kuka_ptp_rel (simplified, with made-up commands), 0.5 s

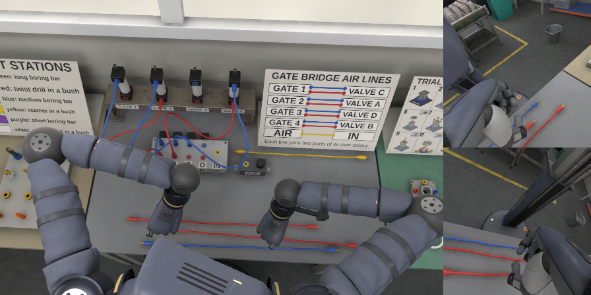R joints 94 55 -119 132 99 -69 -87, 287 -203 101, 22 -12 -97, -90 35 -24, 6, tips 18 32 106, 18 62 107, 7 43 74, -10 41 66, -22 39 60. L joints 101 26 -103 127 -61 96 88, 287 143 213, 23 24 -94, 95 -28 15, 7, tips 17 -31 106, 18 -63 108, 6 -43 74, -10 -41 66, -21 -39 59. Torso joints 742. Base. Camera 82 -48 1191, 40 2 -92, 5 -100 0

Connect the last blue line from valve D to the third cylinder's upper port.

R: PTP_REL {A1 -2.58, A2 1.66, A3 -6.58, A4 -5.68, A5 -2.10, A6 -10.46, A7 -12.52}
R: GRIP(6.1)
L: PTP_REL {A1 -10.32, A2 -0.05, A3 -9.51, A4 -3.66, A5 -8.85, A6 -6.76, A7 4.53}
L: GRIP(6.7)
SET_torso({t1 2.6})
